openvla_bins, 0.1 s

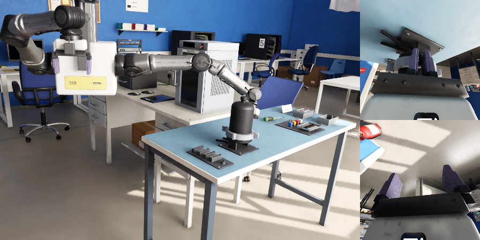R -371 -173 1017, -5 95 30, 99 0 17, 94. L 355 34 1572, -22 98 0, 86 19 -48, 11. Base. Camera 575, 5 -95 -30

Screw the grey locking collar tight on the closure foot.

128 128 128 128 128 128 255 128 128 128 128 128 128 71 128 128 128
